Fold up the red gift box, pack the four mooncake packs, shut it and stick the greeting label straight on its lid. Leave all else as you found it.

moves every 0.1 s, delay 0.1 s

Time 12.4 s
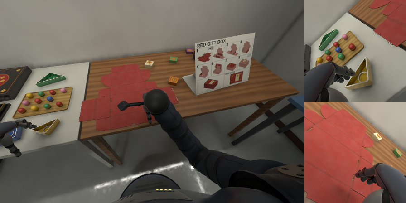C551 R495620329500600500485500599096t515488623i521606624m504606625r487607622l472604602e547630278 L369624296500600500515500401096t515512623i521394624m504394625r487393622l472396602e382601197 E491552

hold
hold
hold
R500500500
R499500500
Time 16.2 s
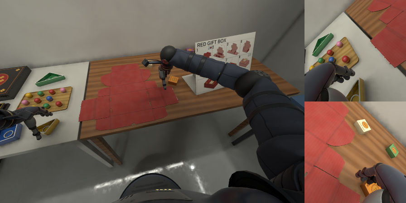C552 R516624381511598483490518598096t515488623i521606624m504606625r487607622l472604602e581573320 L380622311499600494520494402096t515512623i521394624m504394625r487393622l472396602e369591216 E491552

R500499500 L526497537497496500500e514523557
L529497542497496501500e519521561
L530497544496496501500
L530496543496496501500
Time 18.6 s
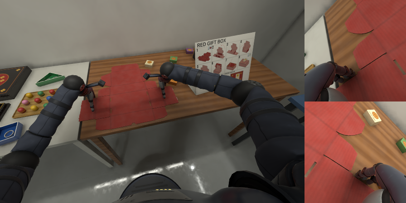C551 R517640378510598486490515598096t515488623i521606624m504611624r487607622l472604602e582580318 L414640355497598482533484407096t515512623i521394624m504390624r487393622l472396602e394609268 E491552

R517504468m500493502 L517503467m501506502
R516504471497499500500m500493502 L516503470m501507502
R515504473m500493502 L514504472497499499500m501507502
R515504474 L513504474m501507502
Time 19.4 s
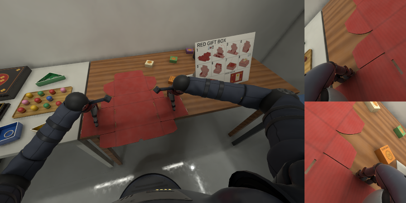C551 R528640356510599486489515598096t515488623i521606624m504607625r487607622l472604602e601580308 L426640332497599483535485407096t515512623i521394624m504392625r487393622l472396602e391614255 E491552

R510505481 L510504482m500506501
R507505487 L506503487
Rm499494501 Li500499500m500505502
R502504497
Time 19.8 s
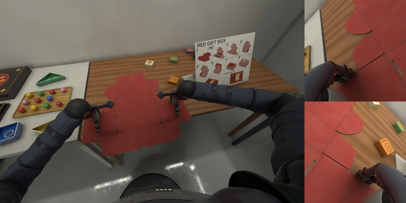C551 R531640350510599486489515598096t515488623i521606624m504606625r487607622l472604602e605580304 L429640325497598483534485407096t515512623i521395624m504395625r487393622l472396602e391615252 E491552

L501504499498500499500
hold
Lm501503501
R501501501 L500501501m501503501
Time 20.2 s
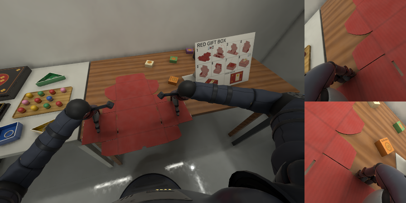C551 R532640349510598486489515598096t515488623i521606624m504606625r487607622l472604602e606580304 L429640325497598483534485407096t515512623i521394624m504395626r487393622l472396602e391615251 E491552

R500496503m500495502e498494504 L499496503
R498484501 L496482504498500498500m501502501
R496471497500500500500m500501500 L493467504498499497500m500498500
R488473486506499502500m500504499 L492471506497496493500m500496499
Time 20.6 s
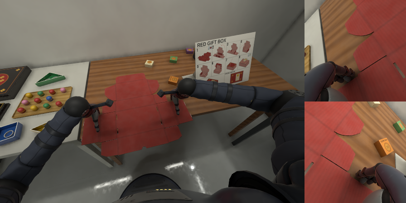C552 R531637349510598484489517598096t515488623i521606624m504601627r487607622l472604602e605578305 L429637326498598481534483408096t515512623i521394624m504398627r487393622l472396602e391614253 E491552

R478486475512498504500m500505499 L493484509495493488500e498493511
R471496469516497505500 L494493510494492485500e491488508
R468500467517496505500 L493495511494491484500e487484505
R468501466517496505500 L493496511494491484500e490486504
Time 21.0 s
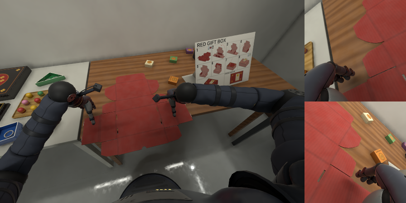C551 R525630343507600496487504599096t515488623i521606624m504605626r487607622l472604602e604579306 L427628329512596476538474411096t515512623i521394624m504394626r487393622l472396602e389610258 E491552

R468502466516496505500 L493496510494491485500e490487503
R468502466516496506500 L494496510494491485500e494492502
R469502466516496506500 L493496510495491485500e500498503
R469501466517497505500 L494497510495491484500e503502503
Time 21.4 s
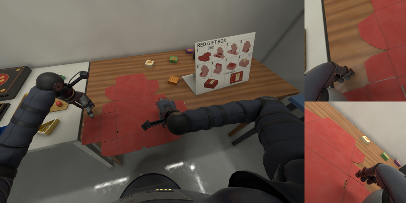C551 R509630328497597525481475595096t515488623i521606624m504606626r487607622l472604602e595590307 L425626333540587471541454421096t515512623i521394624m504394626r487393622l472396602e385605260 E491552

R469502467516497505500 L494497510494491485500
R479501477511497504500 L493497510494491485500
R492501491e489505501 L494497509495491485500
L495497509495491485500
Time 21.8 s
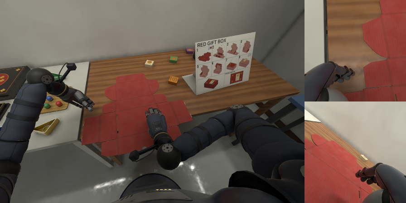C551 R497630316489589545480454586096t515488623i521606624m504606626r487607622l472604602e581602307 L423624338563572471538438431096t515512623i521394624m504394626r487393622l472396602e387605262 E491552

L495497510494491485500
L494498510494491485500
L494498509494491485500
L495497508494491485500
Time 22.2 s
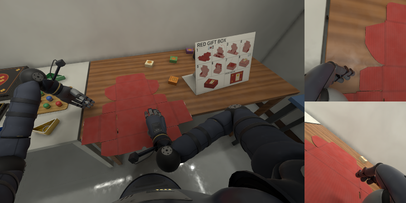C551 R496630315488588545479453586096t515488623i521606624m504606626r487607622l472604602e580601308 L421622342581553475531425442096t515512623i521394624m504394626r487393622l472396602e389606264 E491552

L496497508495491485500
L495498509495491485500
L495498509494491485500
L496498509494491484500
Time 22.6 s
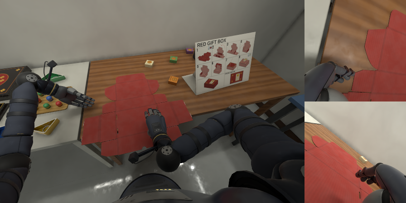C551 R496630315488588545479453586096t515488623i521606624m504606626r487607622l472604602e580601308 L419620346594531483520414452096t515512623i521394624m504394626r487393622l472396602e391607266 E491552

L496498509494491485500
R500504500 L496498508494491485500
R500510501 L496497508495491485500
R500514501 L496498508495491485500
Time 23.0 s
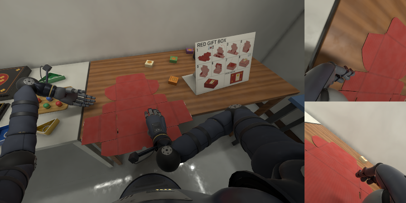C551 R496630315488588545479453586096t515488623i521606624m504606626r487607622l472604602e580601308 L418619350599510493506408461096t515512623i521394624m504394626r487393622l472396602e394608268 E491552

R500514501 L496498509494491485500
R500513500 L497498509494492484500
R500513501 L497498508494492485500
R500514501e499502498 L501507511495493488500
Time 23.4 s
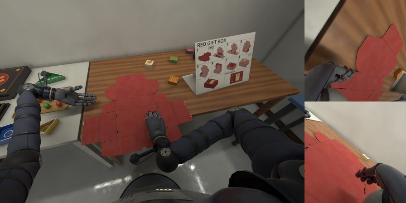C551 R496636316489588545479453586096t515488623i521606624m504606626r487607622l472604602e581603306 L416617354599487506489406469096t515512623i521394624m504394626r487393622l472396602e397610269 E491552

R500514500 L505519514497495492500
R500509500 L516517514499497496500
R500504500 L526508511
L531501508
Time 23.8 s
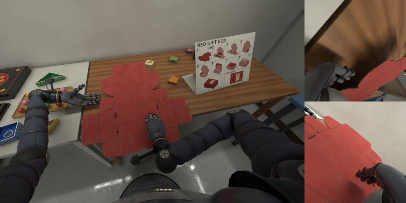C551 R496642316489589545479454586096t515488623i521606624m504606626r487607622l472604602e581604305 L419621360594471516476407473096t515512623i521394624m504394626r487393622l472396602e401611272 E491552

L532499507500500500500
L532500507
L531501508
L521500505
